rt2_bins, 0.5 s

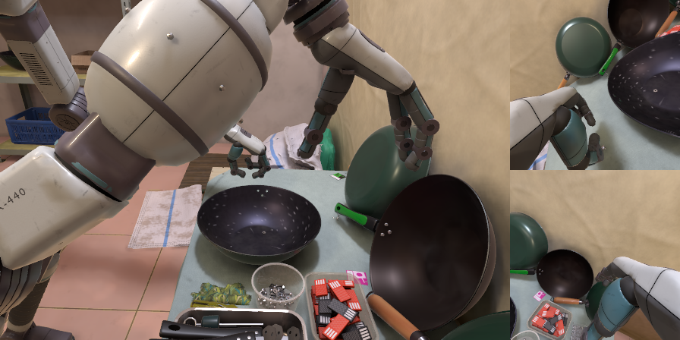R 825 -110 393, 0 0 -100, 100 0 0, 119, tips 21 -14 152, 30 130 154, 6 130 155. L 635 390 78, -1 0 -100, -100 -6 1, 7, tips 24 -38 133, 27 -78 136, 9 -55 92. Camera 706 -559 575, -5 89 -44, 100 7 3

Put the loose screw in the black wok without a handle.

0 128 128 128 128 128 128 0 128 128 128 128 128 128 128 128 128 123 143 109 128 128 128 240 128 128 128 128 128 128 128 128 128
